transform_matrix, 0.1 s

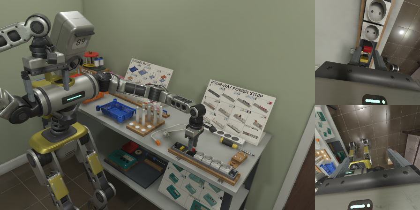R 282 -192 471, 0 0 -100, 0 -100 0, 110. L 557 364 75, 1 0 -100, -2 -100 0, 36. Base. Camera 974 -541 793, -52 72 -45, 79 61 5
right matrix: 1.000 0.001 0.001 0.282 0.001 -1.000 0.000 -0.192 0.001 0.000 -1.000 0.471; gripper: 0.110
left matrix: 1.000 -0.019 0.005 0.557 -0.019 -1.000 0.000 0.364 0.005 0.000 -1.000 0.075; gripper: 0.036
base: 0.000 0.000 0.000

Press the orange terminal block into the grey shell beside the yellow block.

right matrix: 1.000 0.000 0.001 0.282 0.000 -1.000 0.000 -0.192 0.001 0.000 -1.000 0.471
left matrix: 0.996 -0.084 0.003 0.527 -0.084 -0.996 -0.003 0.359 0.003 0.002 -1.000 0.091; gripper: 0.031
